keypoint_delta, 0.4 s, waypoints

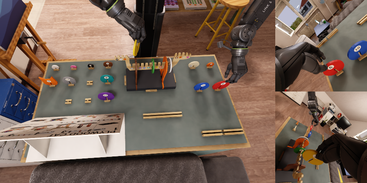R 1 398 429, 10 99 -4, 94 -10 -32, 1, tips 13 33 104, 20 47 105, 5 47 105, -8 36 47, -18 35 43. L 436 592 380, 1 99 -12, -5 12 99, 15, tips 13 -25 105, 20 -53 105, 6 -53 105, -8 -33 55, -18 -33 50. Base. Camera 710, 1 89 46, 100 -1 0

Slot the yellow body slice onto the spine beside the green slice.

R599561503506500502499500517t502513495i499493498m500495498r500500500l500500500 L501500500499501504500500495t500500500r500500499l501500499 B500500500
